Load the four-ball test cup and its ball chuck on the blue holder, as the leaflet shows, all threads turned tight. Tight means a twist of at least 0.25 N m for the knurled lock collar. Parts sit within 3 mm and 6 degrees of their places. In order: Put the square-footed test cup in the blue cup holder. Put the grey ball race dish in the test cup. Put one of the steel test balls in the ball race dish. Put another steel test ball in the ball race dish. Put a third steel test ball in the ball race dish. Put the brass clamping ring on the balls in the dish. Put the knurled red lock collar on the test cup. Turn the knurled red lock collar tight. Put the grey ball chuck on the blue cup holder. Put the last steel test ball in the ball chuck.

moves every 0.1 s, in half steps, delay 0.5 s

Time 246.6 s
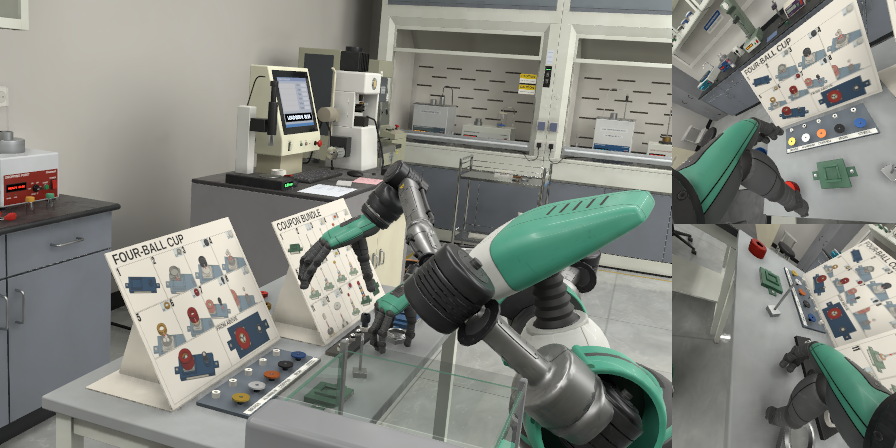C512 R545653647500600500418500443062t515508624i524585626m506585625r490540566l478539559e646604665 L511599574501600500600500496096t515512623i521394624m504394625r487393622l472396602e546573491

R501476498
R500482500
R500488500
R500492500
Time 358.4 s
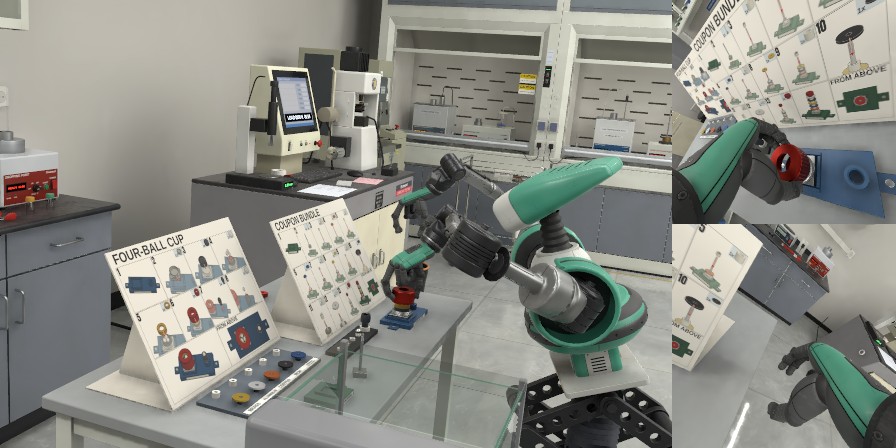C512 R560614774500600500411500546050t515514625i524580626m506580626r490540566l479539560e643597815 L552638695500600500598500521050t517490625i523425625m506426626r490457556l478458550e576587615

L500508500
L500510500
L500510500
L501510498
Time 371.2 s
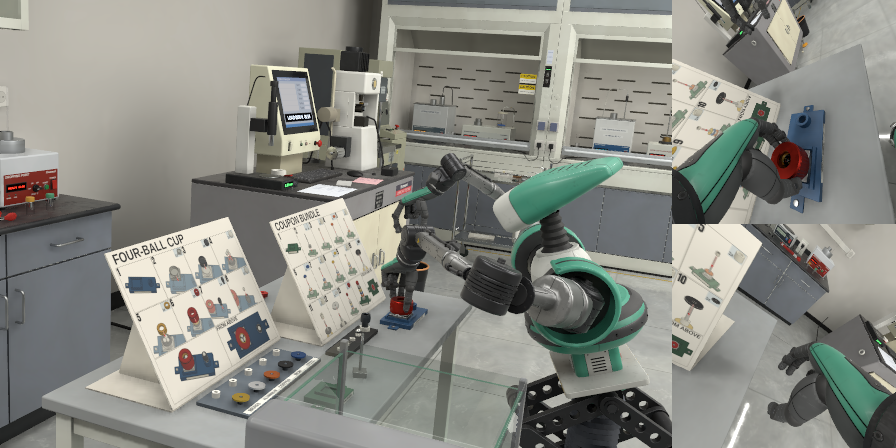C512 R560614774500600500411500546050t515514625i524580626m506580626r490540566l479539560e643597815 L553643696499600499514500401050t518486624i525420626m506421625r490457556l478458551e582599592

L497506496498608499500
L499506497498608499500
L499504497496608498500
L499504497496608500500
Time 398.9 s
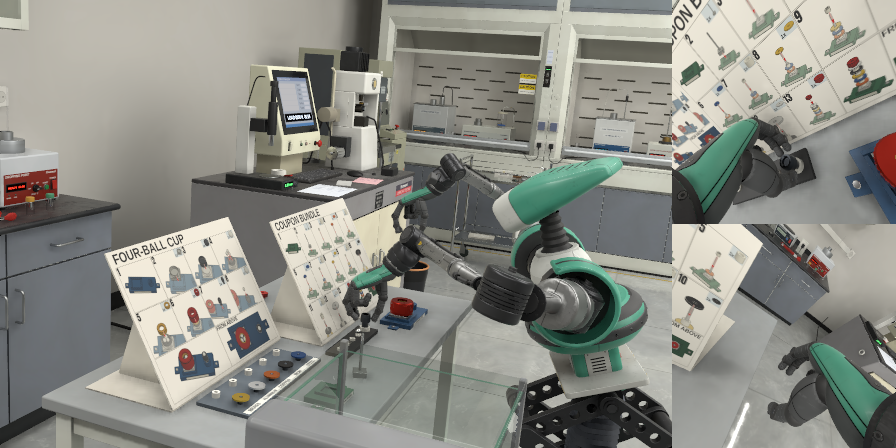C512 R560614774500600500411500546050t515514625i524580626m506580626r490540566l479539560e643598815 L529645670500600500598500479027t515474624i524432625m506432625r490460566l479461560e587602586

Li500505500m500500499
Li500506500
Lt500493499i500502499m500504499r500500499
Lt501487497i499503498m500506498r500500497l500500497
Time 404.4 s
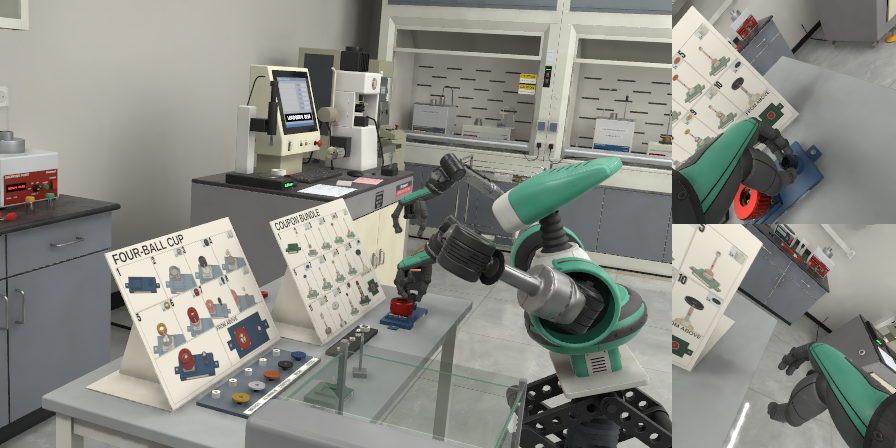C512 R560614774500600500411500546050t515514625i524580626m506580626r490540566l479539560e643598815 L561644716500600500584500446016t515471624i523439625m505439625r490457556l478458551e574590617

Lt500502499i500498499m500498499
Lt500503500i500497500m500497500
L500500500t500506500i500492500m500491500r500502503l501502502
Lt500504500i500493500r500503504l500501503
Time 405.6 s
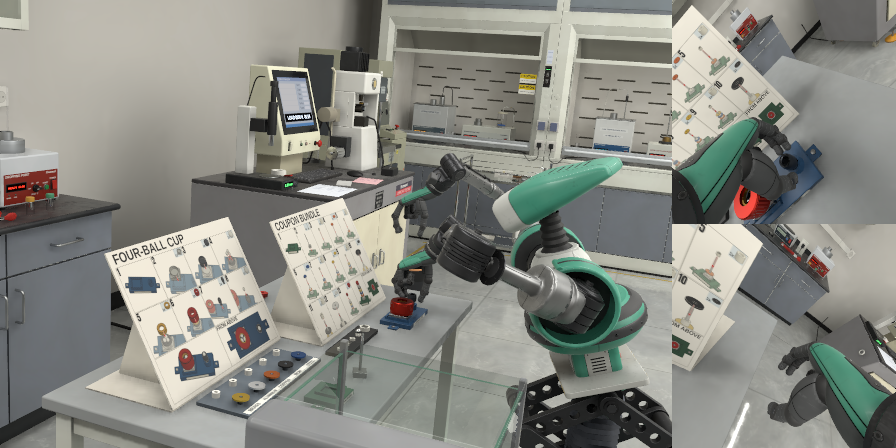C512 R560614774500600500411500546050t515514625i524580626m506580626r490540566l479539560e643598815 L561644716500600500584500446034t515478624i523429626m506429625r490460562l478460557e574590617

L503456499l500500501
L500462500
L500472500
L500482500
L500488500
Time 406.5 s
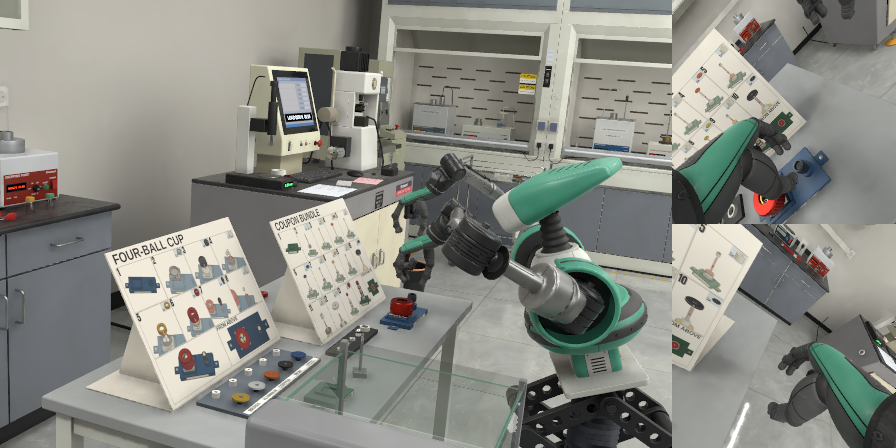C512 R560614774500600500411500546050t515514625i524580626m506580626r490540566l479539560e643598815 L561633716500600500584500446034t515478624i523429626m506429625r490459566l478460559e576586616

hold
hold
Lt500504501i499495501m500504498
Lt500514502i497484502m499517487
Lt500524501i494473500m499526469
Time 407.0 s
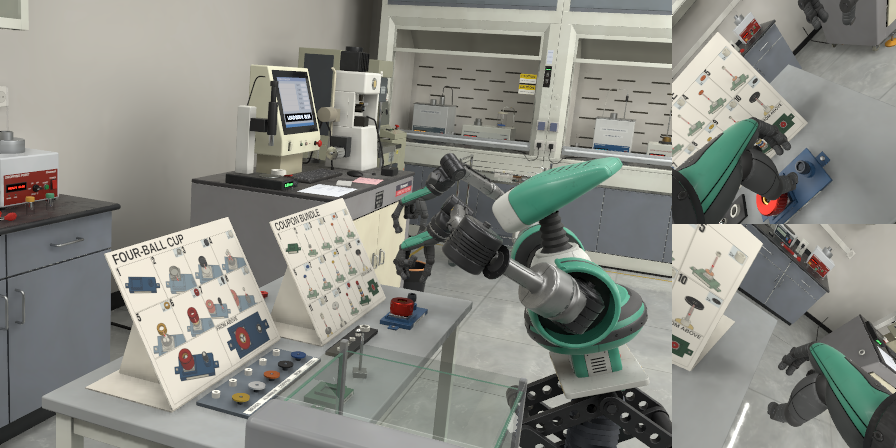C512 R560614774500600500411500546050t515514625i524580626m506580626r490540566l479539560e643598815 L561632716500600500584500446034t515478624i523429626m506429625r490459566l479461559e576586616

Lt501526499i495474498m500522461
Lt501521497i495483496m501509469
Lm501502481
hold
Lm500500496
L499500497t500498501i500503501m500500498
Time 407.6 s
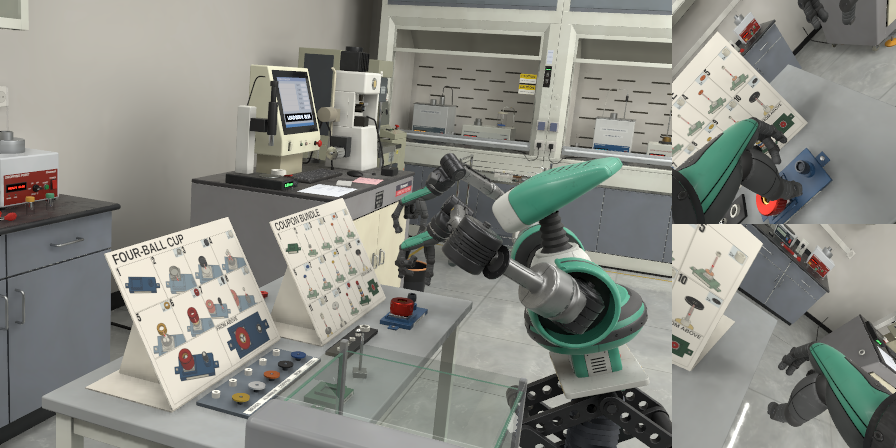C512 R560614774500600500411500546050t515514625i524580626m506580626r490540566l479539560e643598815 L561632716500600500584500446052t515496626i519406627m505452602r490459566l479461559e576586616

L491500487t500492501i500508501
L482500472500498500500t499488501i499511501
L474500457500484500500t499487500i499512500
L466500444500468500500t500491500i500513500e514496471
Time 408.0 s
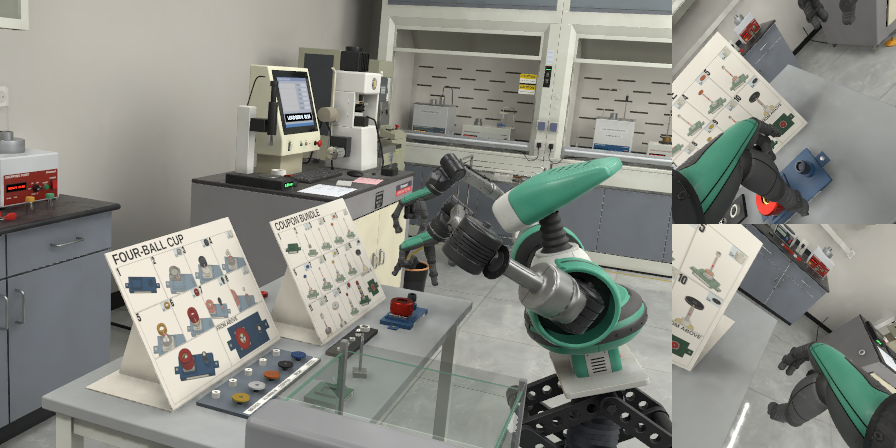C512 R560614774500600500411500546050t515514625i524580626m506580626r490540566l479539560e643598815 L561632716500600500584500446071t515512623i516395624m506457576r490459566l479461559e576586616

L458498434500452500500i500513500e518488471
L453498425500440500500t500497498i500513500e516490475
L451500420500436500500t500492500i500512500e514494480
L450500419498436499500t500487500i500512500e512494484
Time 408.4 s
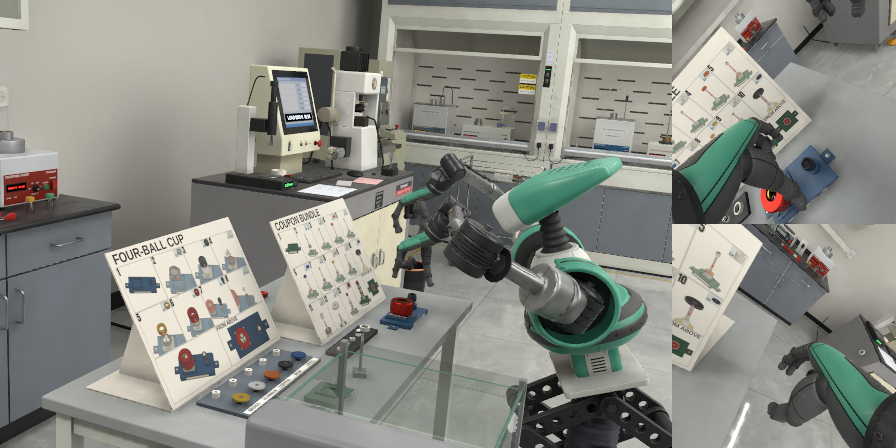C512 R560614774500600500411500546050t515514625i524580626m506580626r490540566l479539560e643598815 L559632712500600500585500447057t515503624i515405625m506457574r490459566l479461559e576587614

L448498418497434501500t500488500i500512500e510494489
L450498419497434501500t500490500i500505500e506496492
L450500419499434502500t500490500i500505500e506496492
L448500418500434500500t500490500
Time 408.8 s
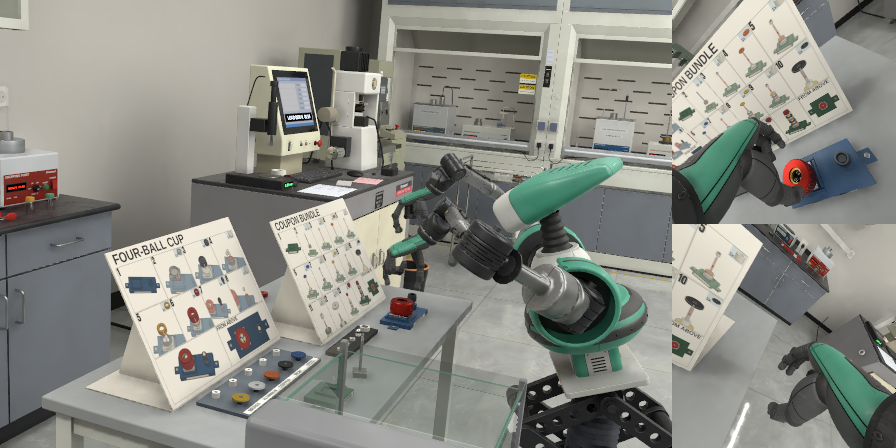C512 R560614774500600500411500546050t515514625i524580626m506580626r490540566l479539560e643597815 L550632698500600501598500481040t515495624i515422625m506457574r490459566l479461559e579586608

L448502418498434499500t500500499
L449504421498436499500t500496499i501508498m500500499r500500499l500499499
L451510422499436502500t500496500i500501500m500499500r500501500l500499500e496504503
L452516422499436502500t500497500m500500501l500500501e502488510
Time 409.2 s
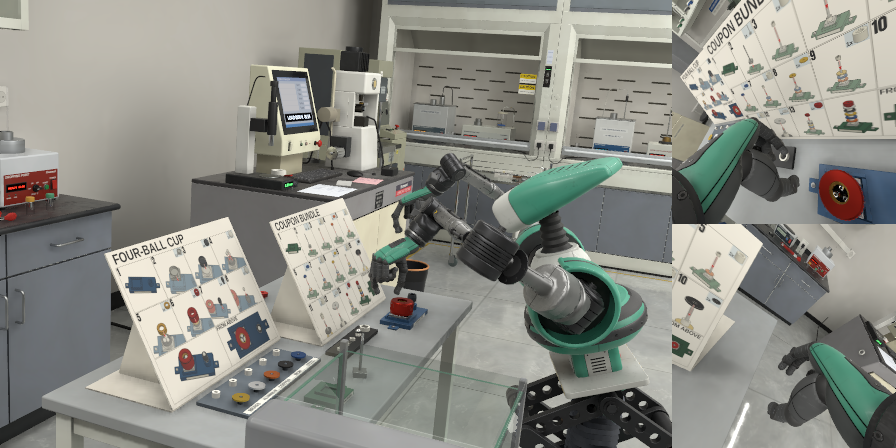C512 R560614774500600500411500546050t515514625i524580626m506580626r490540566l479539560e643598815 L539632681500600500596500527021t515481624i515433625m506457574r490459566l479461559e581585604

L462524436499444502500t500498501m500500501r500500501e497490516
L471530453497454501500t500497499i500504499m500500499r500499500l500501500
L481534469498468499500t500499500i500499500m499500500
L487530481500480500500m500500501
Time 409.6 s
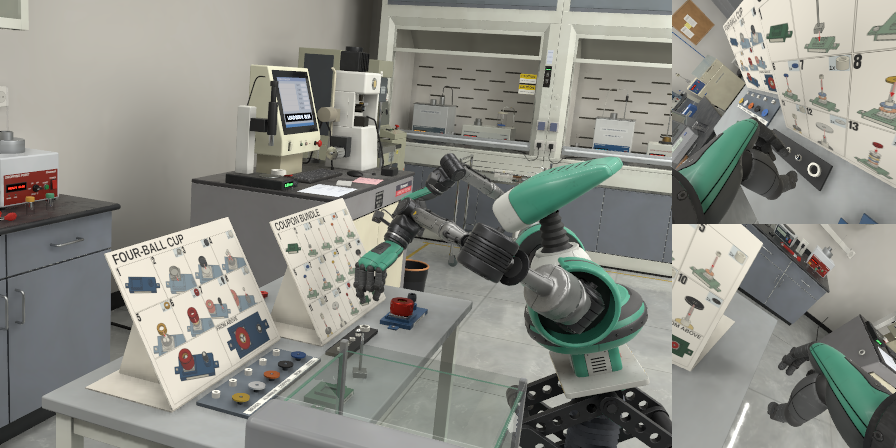C512 R560614774500600500411500546050t515514625i524580626m506580626r490540566l479539560e643597815 L528633665500600500574499567012t515474624i516439625m506457574r490460565l479461559e581586603

L493520490m500500501
L498512495l500499500
hold
L500502500
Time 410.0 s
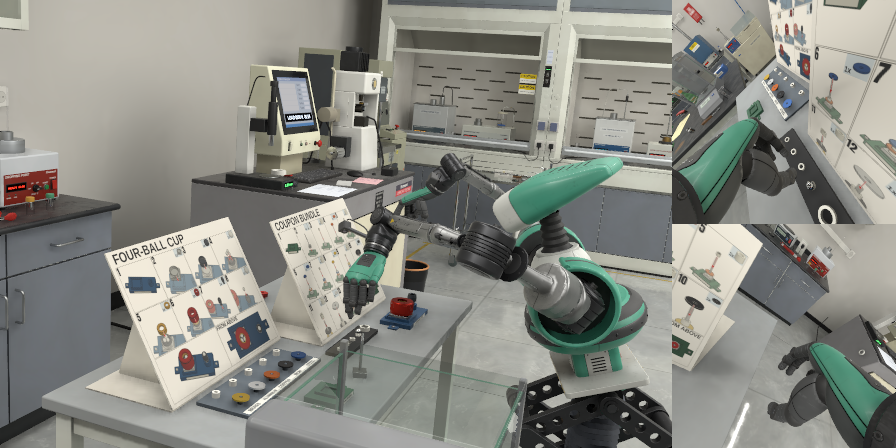C512 R560614774500600500411500546050t515514625i524580626m506580626r490540566l479539560e643597815 L521638652500600500544500590008t515470624i515439625m506456574r490460566l479461560e581586605

L500502500
hold
hold
hold
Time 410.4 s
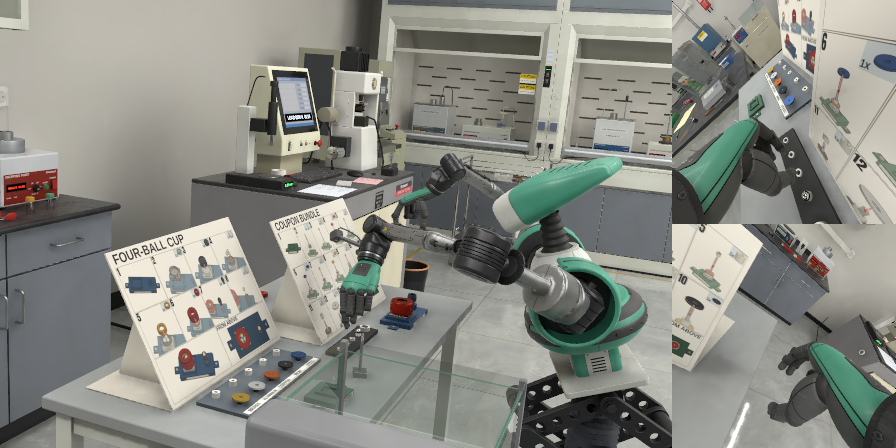C512 R560614774500600500411500546050t515514625i524580626m506580626r490540566l479539560e643598815 L520642650500600500538500592010t515471624i515436625m506456575r490459566l478461559e579588605

hold
L500484500
L502468501500502500500
L503458504500514500500
L506460507500530500500
L515468516500546500500e523486475
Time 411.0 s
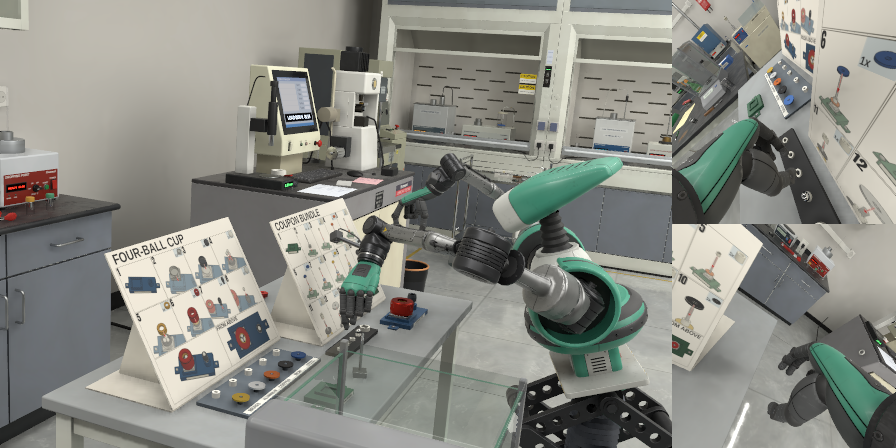C512 R560614774500600500411500546050t515514625i524580626m506580626r490540566l479539560e643597815 L519642650500600500539500592010t515471624i515436625m506456575r490459566l478461559e579588605

L523476526500556500500e524488472
L528496531500562500500
L528514531500562500500
L520526523500554500500
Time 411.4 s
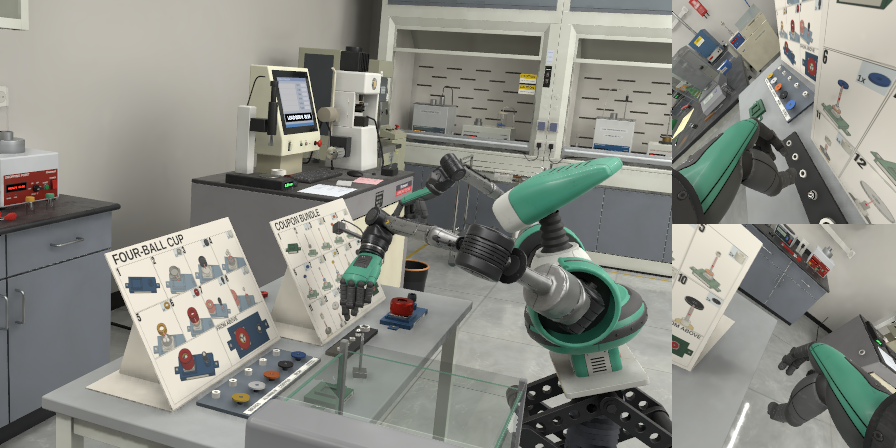C512 R560614774500600500411500546050t515514625i524580626m506580626r490540566l479539560e643597815 L520636651500600500545500589010t515471624i515436625m506456575r490459566l478461559e580587605

L511528514500544500500
L506526507500530500500
L505522504500518500500
L504516502501508498500
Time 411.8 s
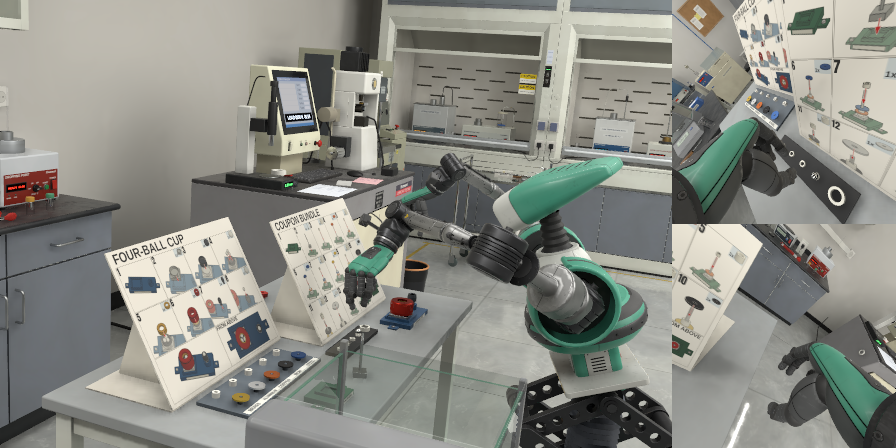C512 R560614774500600500411500546050t515514625i524580626m506580626r490540566l479539560e643597815 L524633656500600500576500564010t515471624i515436625m506456575r490459566l478461559e585585599

L502512501
L502508501500500500500
hold
hold
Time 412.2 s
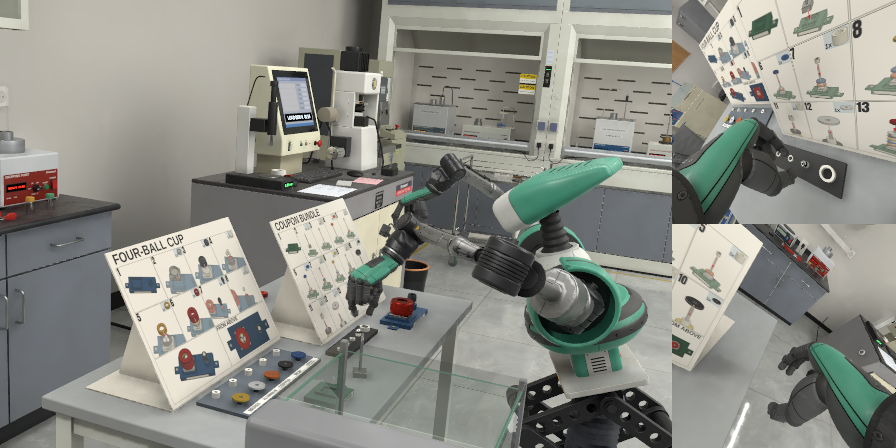C512 R560614774500600500411500546050t515514625i524580626m506580626r490540566l479539560e643597815 L527639659500600500591500540010t515471624i515436625m506456575r490459566l478461559e587589592

L500500500e502496501
Le502496501
hold
hold
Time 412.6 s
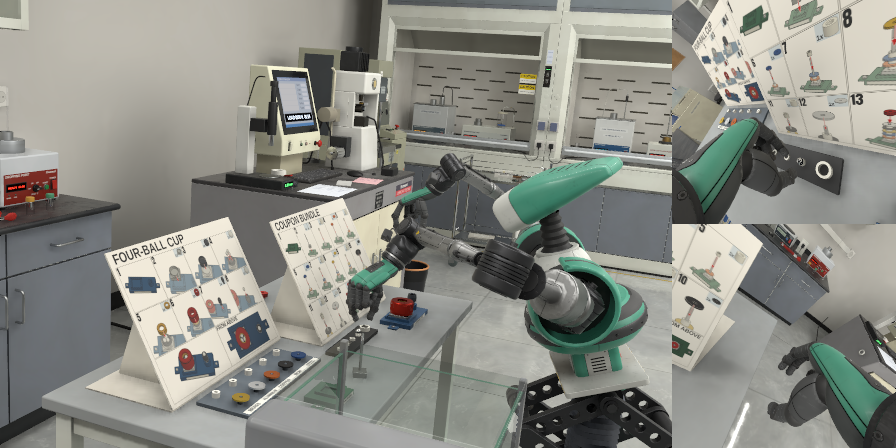C512 R560614774500600500411500546050t515514625i524580626m506580626r490540566l479539560e643597815 L527641659500600500592500538010t515471624i515436625m506456575r490459566l478461559e587591591

hold
L500486500
L501472498
L497458488500502500500
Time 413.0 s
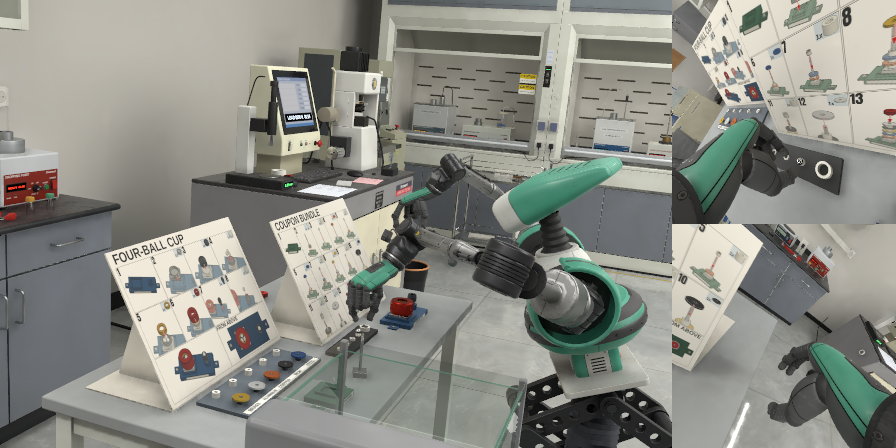C512 R560614774500600500411500546050t515514625i524580626m506580626r490540566l479539560e643598815 L527642659500600500592500538010t515471624i515436625m506456575r490459566l478461559e587590592

L491456472500504500500
L480470449500508500500e526506468
L473492430500510500500e531520457
L475516435500508500500e526530459
L483536452500506500500e520530467
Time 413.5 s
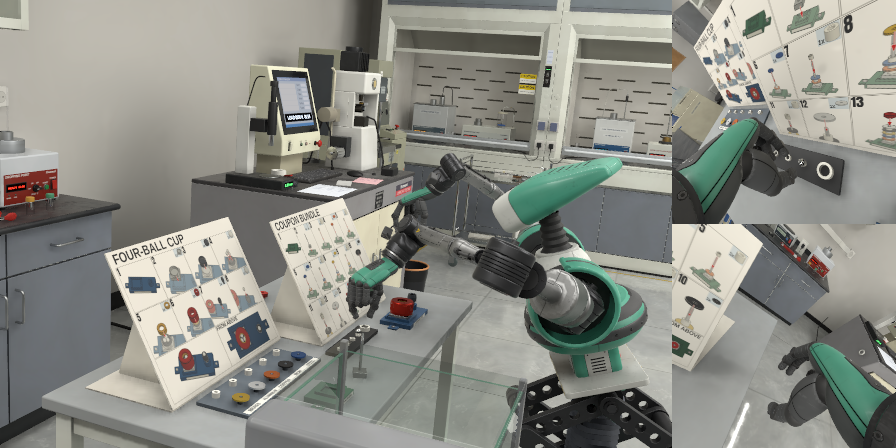C512 R560614774500600500411500546050t515514625i524580626m506580626r490540566l479539560e643598815 L527639659500600500592500538010t515471624i515436625m506456575r490459566l478461559e588590592

L489536473500506500500e510520483
L495530487
L498518495
L499512497
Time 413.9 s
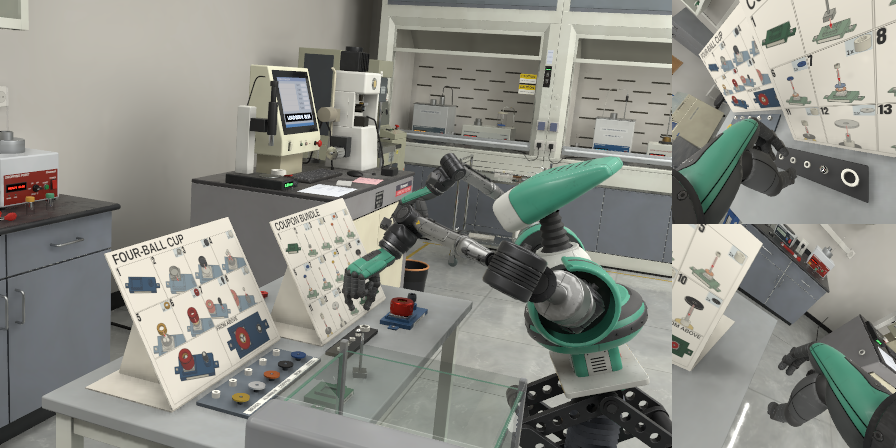C512 R560614774500600500411500546050t515514625i524580626m506580626r490540566l479539560e643597815 L523633650500600500594500534010t515471624i515436625m506456575r490459566l478461559e592591586

L499506497
hold
hold
hold
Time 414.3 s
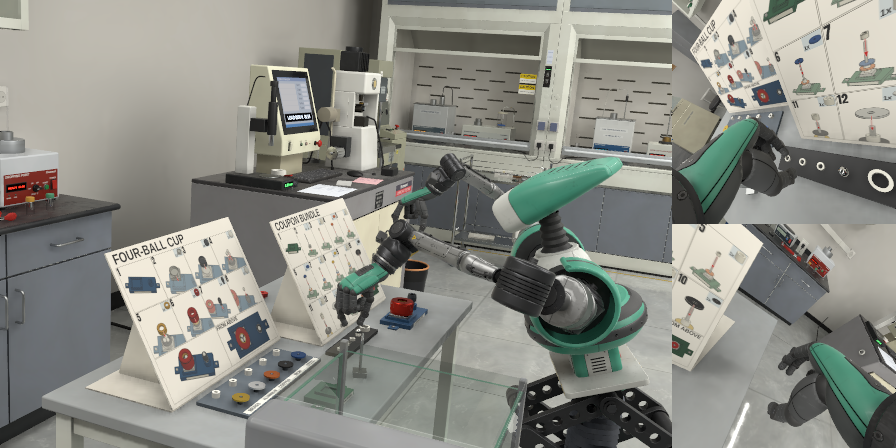C512 R560614774500600500411500546050t515514625i524580626m506580626r490540566l479539560e643598815 L521640643500600500595499530010t515471624i515436625m506456575r490459566l478461559e595596581

hold
hold
hold
L502486501
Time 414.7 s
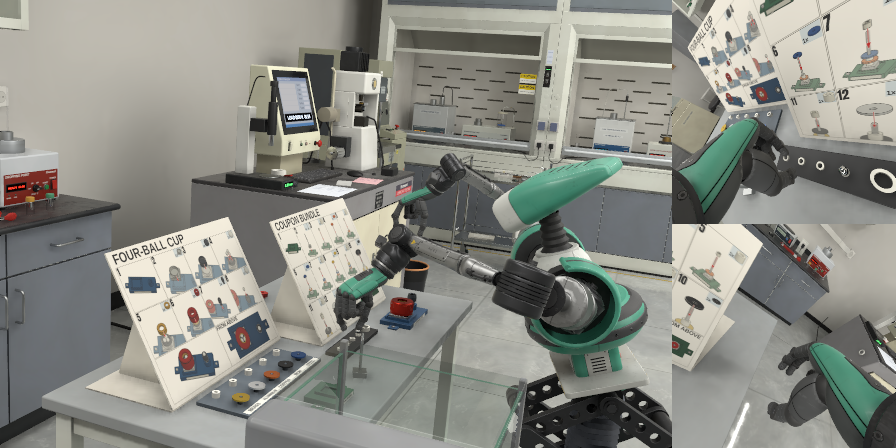C512 R560614774500600500411500546050t515514625i524580626m506580626r490540566l479539560e643598815 L520642643500600500595500530010t515471624i515436625m506456575r490459566l478461559e595597581

L501472503
L505458513
L511456527
L522470552
L529492569e479470535
L527518566
L518532546
L511536527500502500500
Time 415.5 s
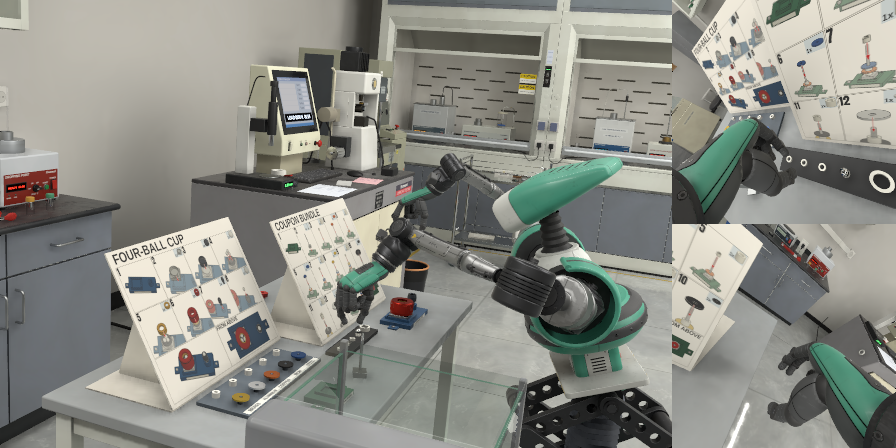C512 R560614774500600500411500546050t515514625i524580626m506580626r490540566l479539560e643598815 L521637644500600500595500530010t515471624i515436625m506456575r490459566l478461559e595595582

L507530514
L504520506
L501510503
L501504503
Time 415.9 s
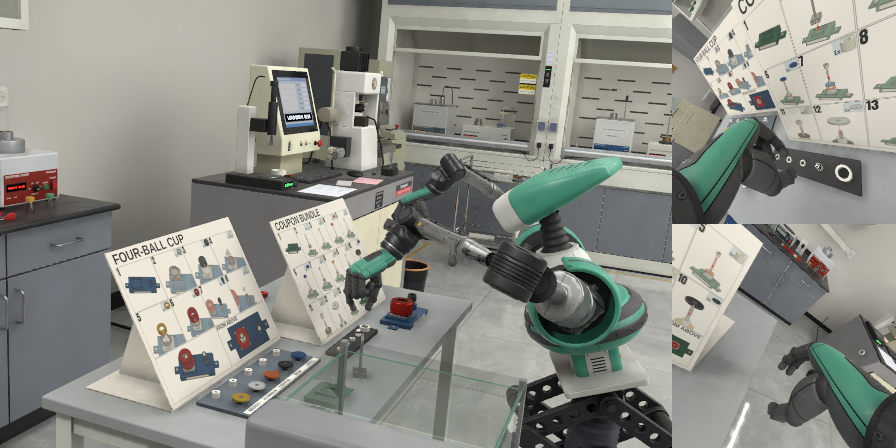C512 R560614774500600500411500546050t515514625i524580626m506580626r490540566l479539560e643597815 L526634655500600500595500530010t515471624i515436625m506456575r490459566l478461559e591590588

hold
L500502500
hold
hold
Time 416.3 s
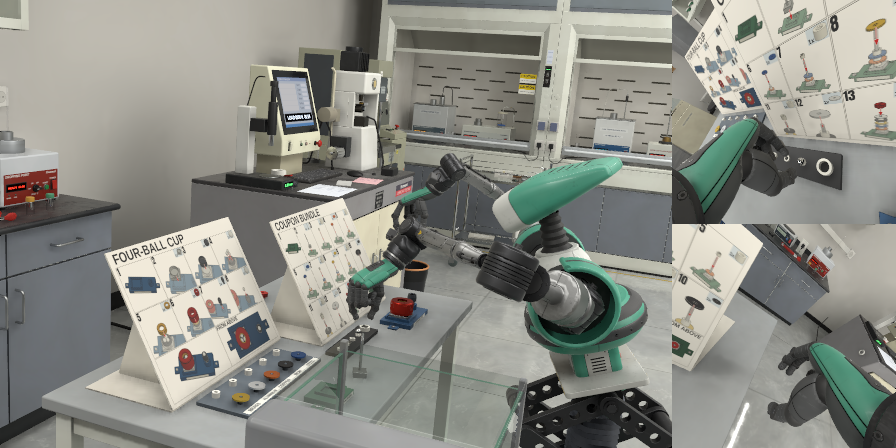C512 R560614774500600500411500546050t515514625i524580626m506580626r490540566l479539560e643598815 L527641659500600500596500529010t515471624i515436625m506456575r490459566l478461559e589591590

hold
hold
L497504501
L495510502
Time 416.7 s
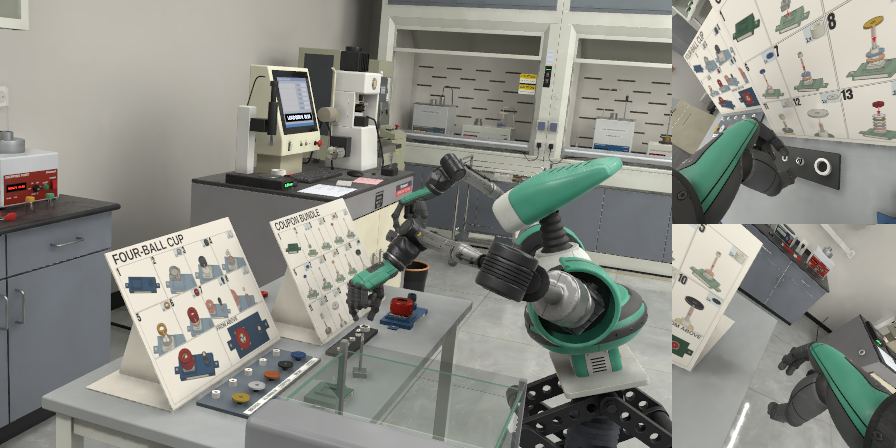C512 R560614774500600500411500546050t515514625i524580626m506580626r490540566l479539560e643598815 L527642660500600500596500529010t515471624i515436625m506456575r490459566l478461559e588591590

L492516503502498501500
L490516502
L494518499
L498518499
L502518501
L502516501
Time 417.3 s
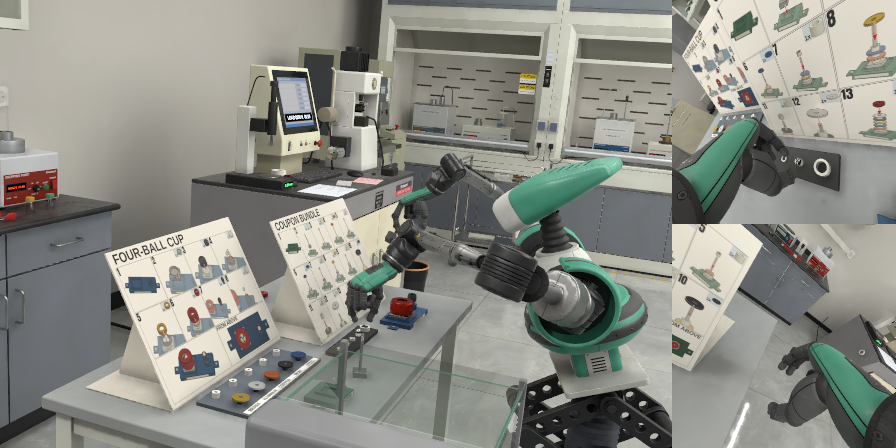C512 R560614774500600500411500546050t515514625i524580626m506580626r490540566l479539560e643598815 L527643660500600500596500529010t515471624i515436625m506456575r490459566l478461559e588592590

L500512500
L500506500e501494503
hold
hold
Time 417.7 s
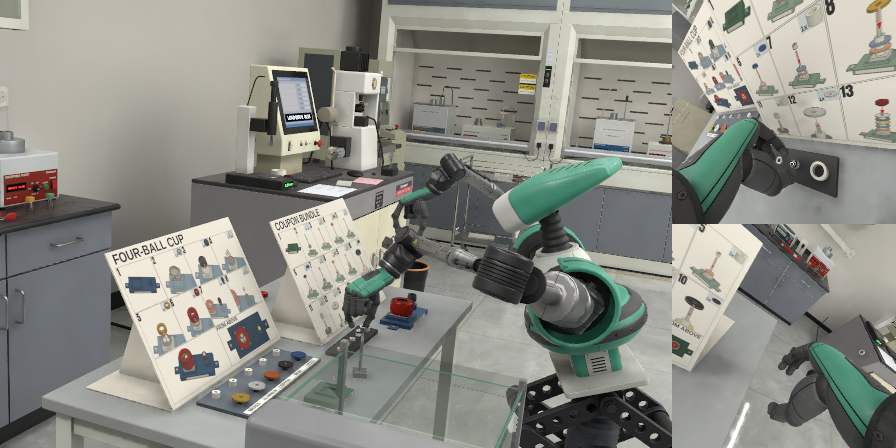C512 R560614774500600500411500546050t515514625i524580626m506580626r490540566l479539560e643598815 L525647660500600501595500530010t515471624i515436625m506456575r490459566l478461559e587593590

L501500498
hold
Lt500498500i500502500
Lt500496500i500505500
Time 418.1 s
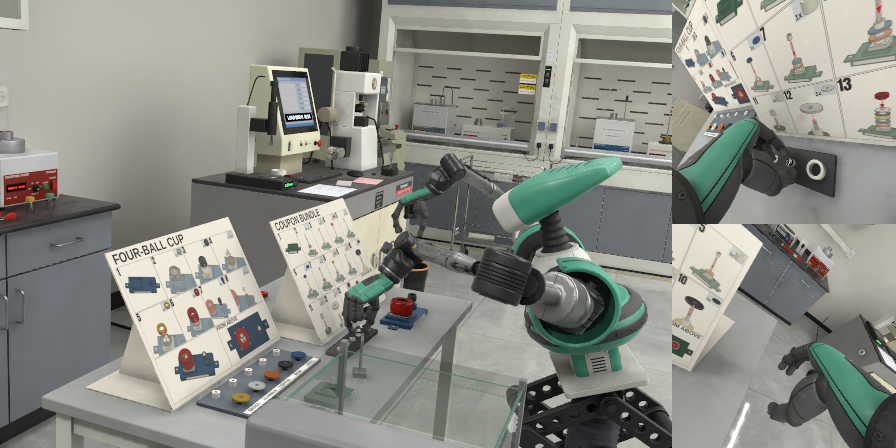C512 R560614774500600500411500546050t515514625i524580626m506580626r490540566l479539560e643598815 L525649660500600501595500530010t515471624i515436625m506456575r490459566l478461559e587594590

hold
Lt500496500i501505500
Lt500497500i501505500
Lt499497500i500503500
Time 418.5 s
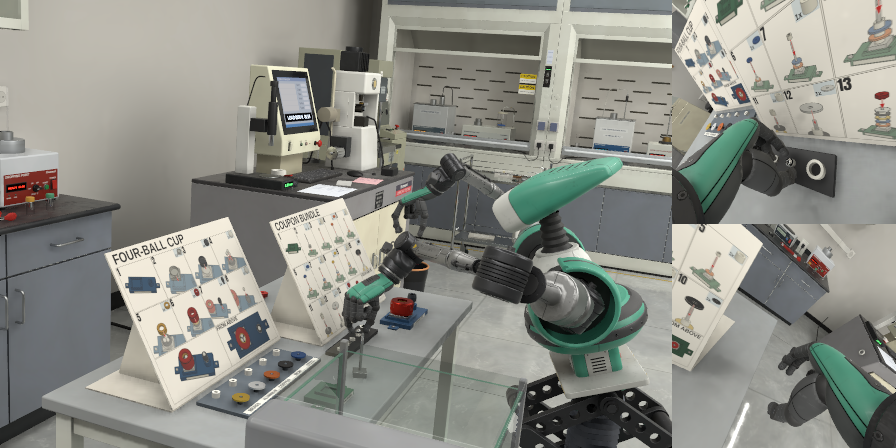C512 R560614774500600500411500546050t515514625i524580626m506580626r490540566l479539560e643598815 L525649660500600501595500530010t515471624i515436625m506456575r490459566l478461559e587593590

Lt499500500
Lt501496499i501506498m500500498r500500499l501500499
L502496501t501494498i501508497m500500497r500500497l501500497
L502484501t501492498i502509497m500500497
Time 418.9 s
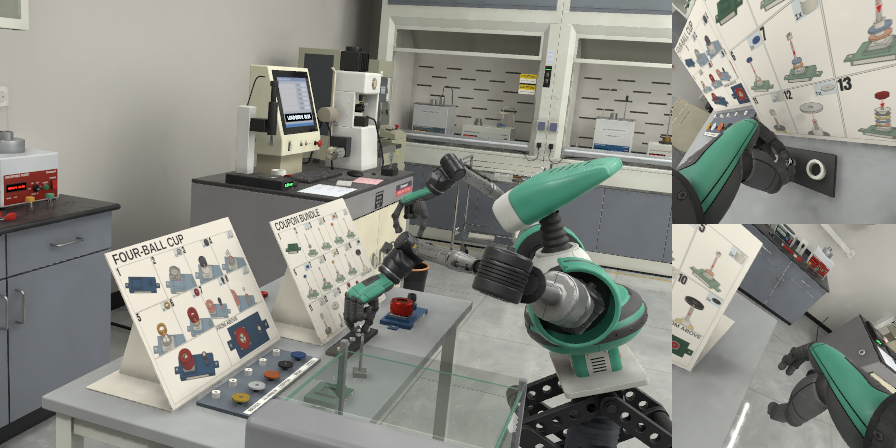C512 R560614774500600500411500546050t515514625i524580626m506580626r490540566l479539560e643598815 L525649660500600501595500530003t515467624i516441626m506456575r490459566l478461559e587593590

L502466501500502500500i501508498m500500497r500500497l501500497
L506444507500514500500i501507498m500500497r500500497l500500498
L513430519500528500500m500500497l500500498
L533436548500540500500m500500497r500500497l500500498
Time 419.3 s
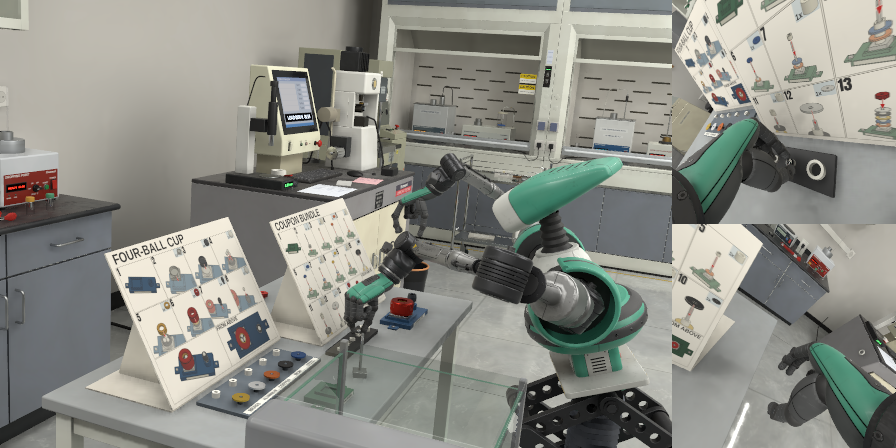C512 R560614774500600500411500546050t515514625i524580626m506580626r490540566l479539560e643598815 L525649660500600501595500530002t515466624i516442626m506456574r490459566l478461559e587593590

L550452577498548499500e502474514
L560474592498552499500m500500497r500499498l500499498
L564490599500554500500
L566500599500554500500
